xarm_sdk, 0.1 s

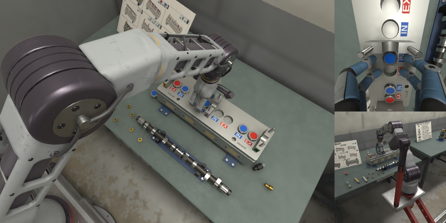R 900 -122 1011, 0 0 -100, -100 -3 0, 58, tips 19 -38 147, 18 37 146, -18 29 146, -18 -29 146. Base. Camera 558 -249 1639, 32 28 -91, 65 -76 -1
arm.set_servo_cartesian([899.9, -122.4, 1010.5, 180.0, 0.1, -88.1])
arm.set_gripper_position(394)
arm.move_thumb(18.7, -37.9, 146.6)
arm.move_index(18.4, 36.6, 146.2)
arm.move_middle(-18.4, 28.8, 146.1)
arm.move_ring(-18.4, -28.7, 146.2)
base.move(0.0, 0.0, 0.0)

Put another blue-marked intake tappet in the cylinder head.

arm.set_servo_cartesian([899.7, -122.4, 1009.9, 180.0, 0.2, -88.1])
arm.set_gripper_position(391)
arm.move_thumb(18.7, -32.5, 146.6)
arm.move_index(18.4, 40.8, 146.6)
arm.move_middle(-18.4, 31.4, 146.5)
arm.move_ring(-18.4, -31.3, 146.5)
